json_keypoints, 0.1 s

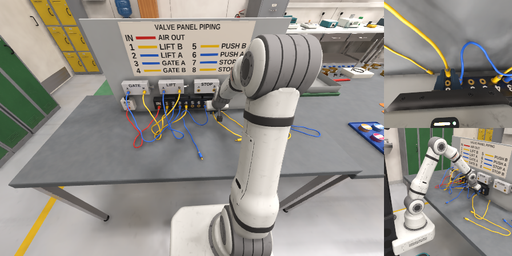R 636 -18 75, 52 2 -85, -5 100 0, 12. Base. Head -3 46. Camera 4 145 597, 70 -4 -72, -6 -100 0
{"arm": {"points": [573.9, -20.6, 177.1, 637.1, -34.0, 74.8, 635.7, -1.8, 74.7]}, "base": [0.0, 0.0, 0.000], "head": [-0.060, 0.800]}

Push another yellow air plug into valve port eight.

{"arm": {"points": [590.1, -15.3, 172.9, 652.5, -26.5, 70.5, 652.8, -6.5, 70.4]}, "base": [0.1, 0.0, 0.000]}
